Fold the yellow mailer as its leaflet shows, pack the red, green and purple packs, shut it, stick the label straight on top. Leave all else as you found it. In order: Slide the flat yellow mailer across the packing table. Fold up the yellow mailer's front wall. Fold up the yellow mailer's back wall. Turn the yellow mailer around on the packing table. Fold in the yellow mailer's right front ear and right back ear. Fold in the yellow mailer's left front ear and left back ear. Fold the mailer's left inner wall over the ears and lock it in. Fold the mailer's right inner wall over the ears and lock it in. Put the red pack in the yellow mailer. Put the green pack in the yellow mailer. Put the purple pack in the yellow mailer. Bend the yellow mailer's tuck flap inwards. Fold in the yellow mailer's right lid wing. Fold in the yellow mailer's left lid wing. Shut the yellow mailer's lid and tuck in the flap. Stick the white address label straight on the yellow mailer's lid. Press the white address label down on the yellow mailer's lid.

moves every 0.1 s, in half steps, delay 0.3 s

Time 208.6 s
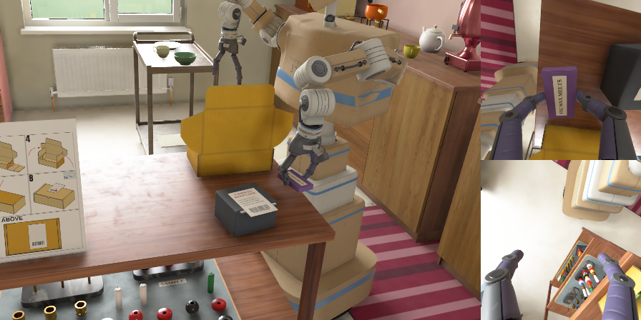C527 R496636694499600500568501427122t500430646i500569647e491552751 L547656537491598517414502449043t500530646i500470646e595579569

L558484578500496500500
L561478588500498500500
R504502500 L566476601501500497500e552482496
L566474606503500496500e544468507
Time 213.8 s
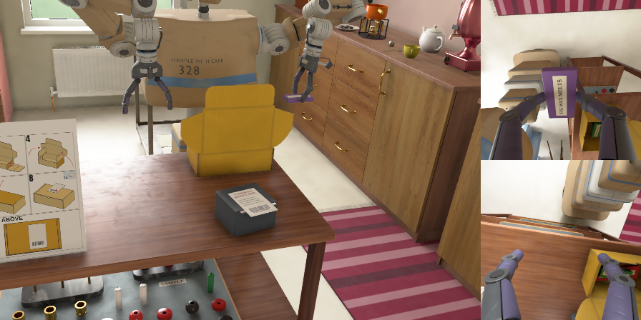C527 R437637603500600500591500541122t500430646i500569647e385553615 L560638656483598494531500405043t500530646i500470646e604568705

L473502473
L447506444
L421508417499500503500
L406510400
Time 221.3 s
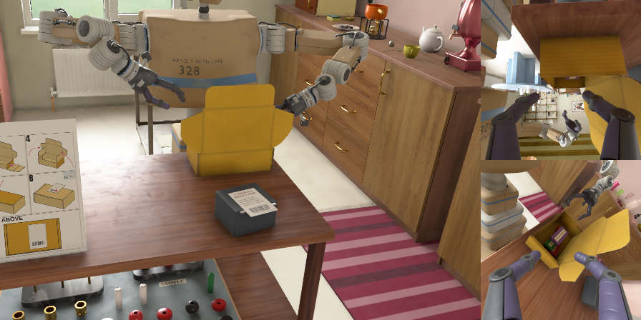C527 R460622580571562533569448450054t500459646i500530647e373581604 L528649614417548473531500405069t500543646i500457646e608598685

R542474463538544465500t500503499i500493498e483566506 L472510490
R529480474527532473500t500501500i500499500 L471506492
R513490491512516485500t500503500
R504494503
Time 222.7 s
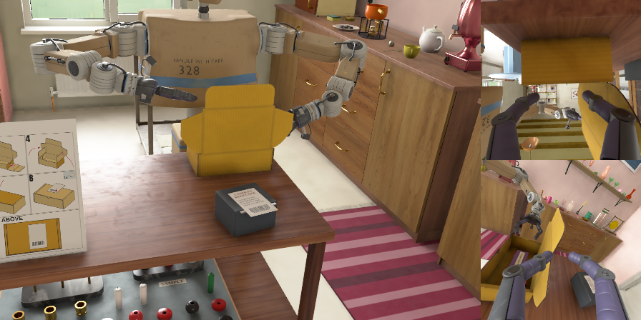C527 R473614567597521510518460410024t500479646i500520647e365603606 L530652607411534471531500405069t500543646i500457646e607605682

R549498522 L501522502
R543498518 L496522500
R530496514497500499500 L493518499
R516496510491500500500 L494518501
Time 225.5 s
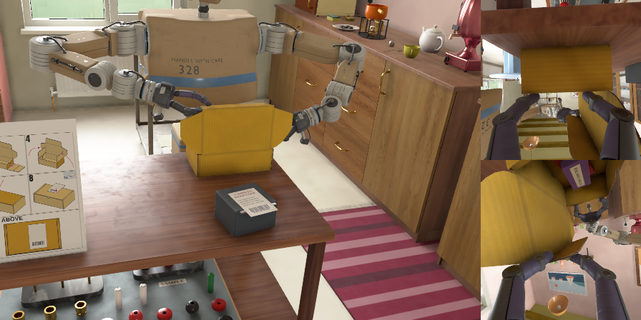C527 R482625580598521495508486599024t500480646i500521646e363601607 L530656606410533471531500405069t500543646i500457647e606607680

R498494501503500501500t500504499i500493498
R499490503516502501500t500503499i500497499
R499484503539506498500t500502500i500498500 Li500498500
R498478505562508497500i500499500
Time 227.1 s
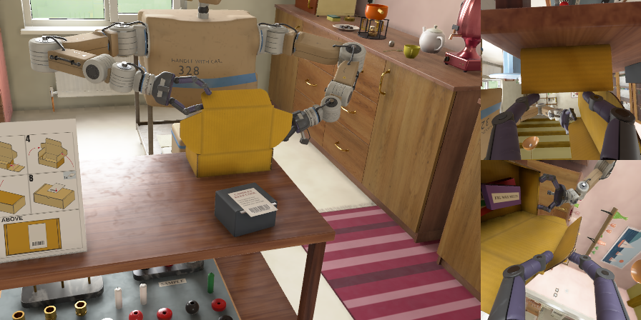C527 R482618579598520501520404521023t500479646i500519647e363601607 L529656606410533471531500405069t500544646i500457647e606608680

R438496480518504500500
R453502488504500500500
R466506491493500499500
R471512492482502500500
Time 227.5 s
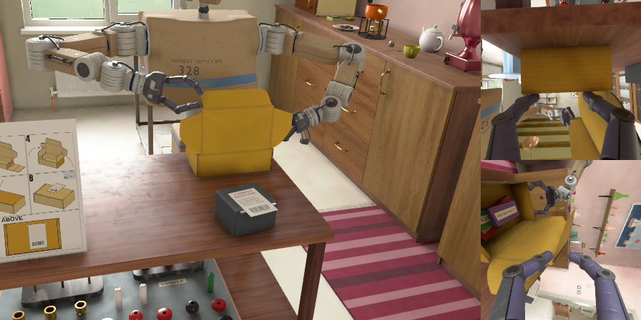C527 R476618577598521501521402496024t500479646i500520646e360602609 L529656606410533471531500405069t500543646i500457646e606608680

R475518495472502503500
R478524496462502506500
R480530497452504507500e485496514 Li500497501
R483536498441504508500
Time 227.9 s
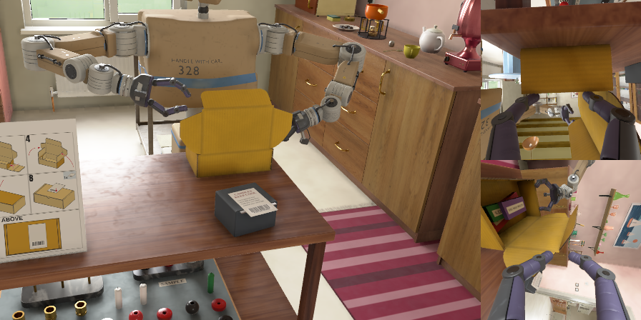C527 R467620574598521499521402502024t500479646i500520646e355602613 L529656606410533471531500405069t500543646i500457646e606608680

R484538499429504510500
R487544500422502511500
R490544503418502511500
R492542502417502509500
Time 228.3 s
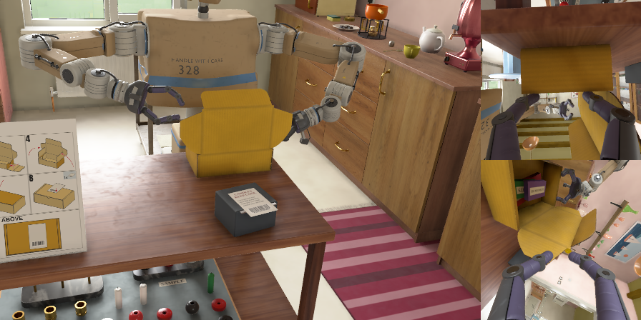C527 R464626573597523490525408530024t500479646i500520646e352602617 L529656606410533471531500405069t500543646i500457647e606607680

R495542503417502509500 Lt500501501
R496540502421502509500
R499524503450500508500
R499508503
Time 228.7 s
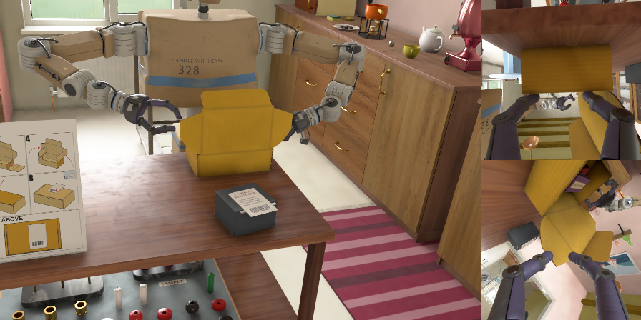C527 R461636572595519474532446578024t500479646i500520646e349606620 L529656606410533471531500405069t500544646i500457647e606607680

R501500502496500500500
R501498502
Li500496500
Lt500502500
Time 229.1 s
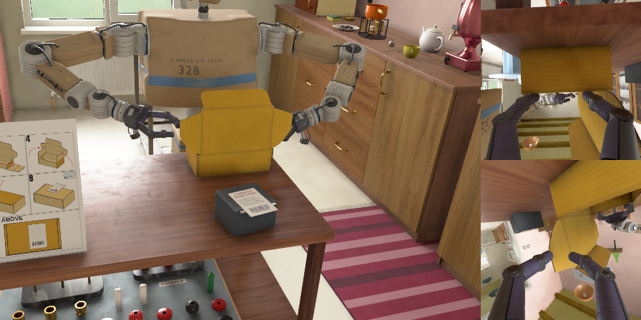C527 R460640572594515469534472590024t500479646i500520646e349610621 L529656606410533471531500405069t500543646i500457647e606607680

hold
R501508502483500502500
R502526504452500507500
R500530504445500506500
R499518503466500504500
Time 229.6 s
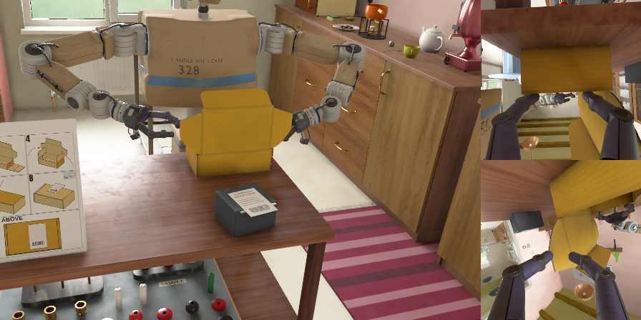C527 R460640572594514469534473590024t500479646i500520646e349610621 L529656606410533471531500405069t500543646i500457647e606607680

hold
Lt500502499
hold
R513504491499500498500t500489500i500511500e516504483
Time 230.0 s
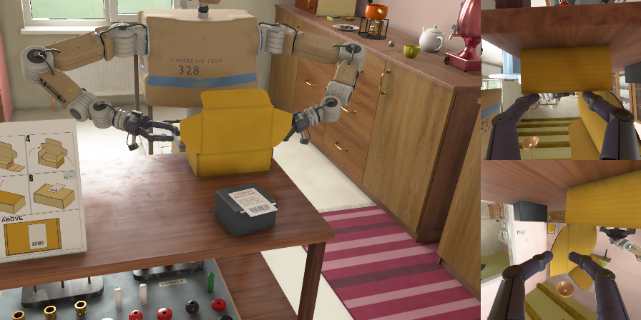C527 R460645572594509466534500594024t500479646i500520646e350614620 L529656606410533471531500405069t500543646i500457647e606608680

R536514470496498497500e539516462 L500520504
R557516471495498498500e552522453 L502522504t500501501
R563510497
R551504521 L501522506
R526500534 Li500497501
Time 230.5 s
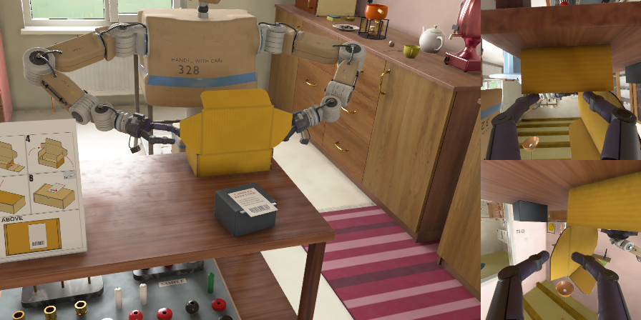C527 R464647569594507466534501594040t500471646i500527647e354615617 L529656606410533471531500405070t500544645i500457646e606607680

R506498542
R493498548 Lt500503501
R493500553
R501500554t500503500
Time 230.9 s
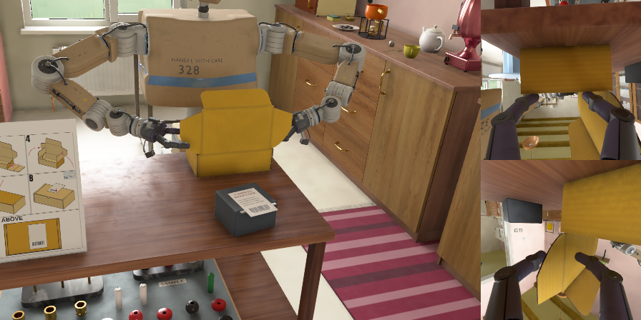C527 R473648571594507467533502594046t500468646i500531647e360619612 L529656606410533471531500405070t500543646i500457646e606608680

R512498550t500504500 Lt500503500
R525498544t500506500 Li500498501
R533498534
R537498524t500507499
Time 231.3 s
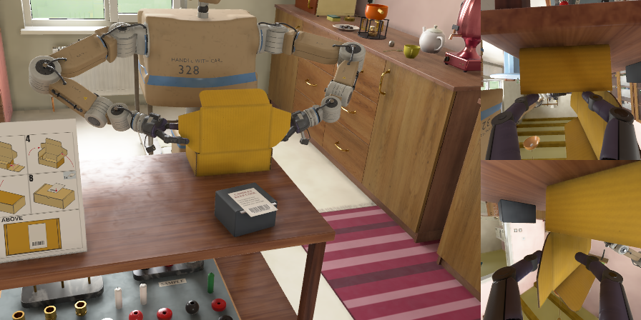C527 R472649581594507466534502594050t500465646i500531647e357620615 L529656606410533471530499405070t500543647i500456647e606607680

R530496514
Rt500506499
R506498504 Lt500504500
R504498503t500506499
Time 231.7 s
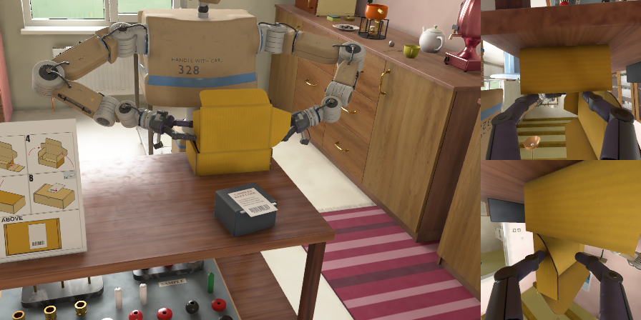C527 R478649587594507466534502594048t500467647i500531647e360623614 L529656606410533472530499405070t500543646i500456647e606607680

R487498497 Li500499501
R457496491500496500500e468472516
R428494478500494500500t500505499
R409494468498492501500t500503499
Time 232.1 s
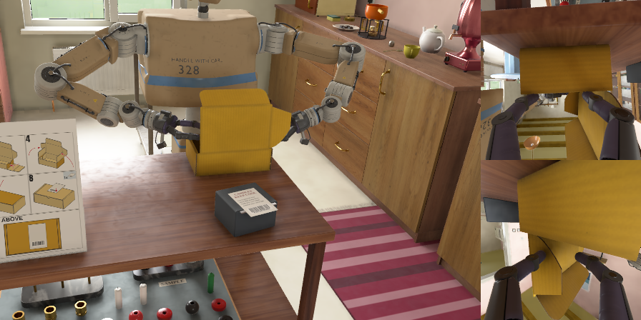C527 R479649588594507466534502594047t500468646i500531647e362624613 L529656606410533472530499404070t500543646i500456647e606607679

R409494455498486501500t500498500 Lt500504499
R420492440500480500500t500496501
R450490425500478500500t500496501 Li500498500
R494490413501478502500 Lt500503500
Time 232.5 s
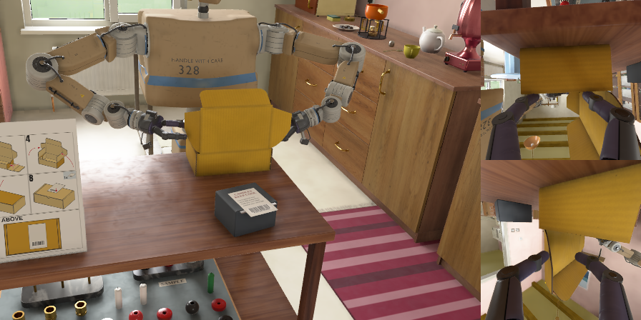C527 R469648585595507468532502595041t500473645i500531647e353617619 L529656606410533472530499404070t500544646i500457647e606608679

R528490418501480502500
R540490439498482501500 Lt500503501
R544490468498488501500e551500456
R549492495500494500500e538498469 Li500499501
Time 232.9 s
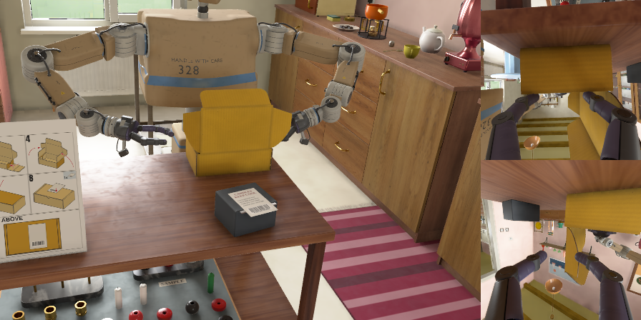C527 R456647569598507483517502599045t500469646i500531647e352613618 L529656606410533472530499405070t500544645i500457646e606608679

R545492522500498500500e518498486
R533492546e496498502 Li500500501
R524488555498498501500e487496509
R526484550498494501500e495494503
